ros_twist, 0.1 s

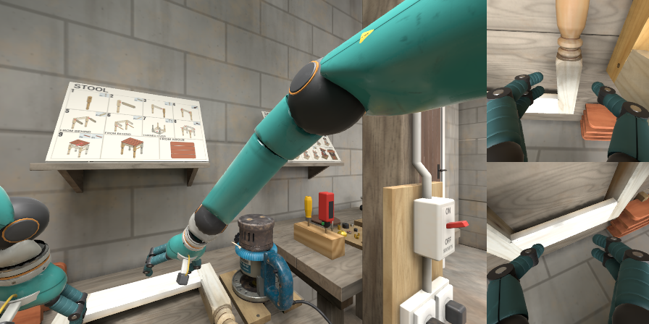R 703 -42 820, 60 35 -72, -7 92 39, 71, tips 0 -45 146, 12 44 146, -12 44 147. L 627 172 792, 28 2 -96, -5 100 0, 71, tips 0 45 145, 12 -44 147, -12 -43 147. Base. Head -23 0. Camera 191 -36 1103, 92 -40 0, -40 -92 0

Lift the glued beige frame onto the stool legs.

right_twist: {linear: {x: 0.031, y: -0.071, z: -0.011}, angular: {x: -0.16, y: -0.13, z: -0.39}}
right_gripper: {position: 0.072}
right_thumb: {thumb_x: 0.000, thumb_y: 0.000, thumb_z: 0.000}
right_index: {index_x: 0.000, index_y: 0.000, index_z: 0.000}
right_middle: {middle_x: 0.000, middle_y: 0.000, middle_z: 0.000}
left_twist: {linear: {x: 0.000, y: 0.000, z: 0.000}, angular: {x: 0.00, y: 0.00, z: 0.00}}
left_gripper: {position: 0.072}
left_thumb: {thumb_x: 0.000, thumb_y: 0.000, thumb_z: 0.000}
left_index: {index_x: 0.000, index_y: 0.000, index_z: 0.000}
left_middle: {middle_x: 0.000, middle_y: 0.000, middle_z: 0.000}
cmd_vel: {linear: {x: 0.000, y: 0.000}, angular: {z: 0.00}}
head: {pan: 0.00, tilt: 0.00}
